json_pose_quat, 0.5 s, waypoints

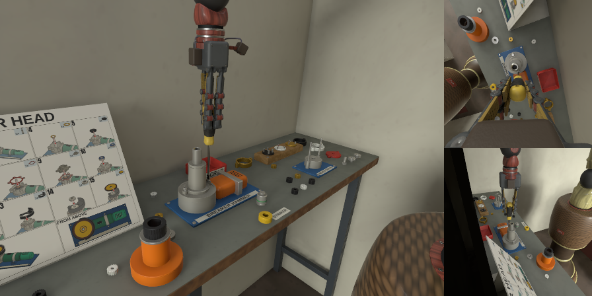R 587 -145 233, 0 1 -100, 86 -51 -1, 31. Camera 212 401 411, 49 -80 -36, -85 -53 3
{"arm": {"position": [0.587, -0.145, 0.233], "rotation": [0.004, -0.870, -0.493, -0.002], "gripper": 0.031}}

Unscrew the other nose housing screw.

{"arm": {"position": [0.583, -0.146, 0.231], "rotation": [0.000, -0.437, -0.900, -0.003], "gripper": 0.022}}
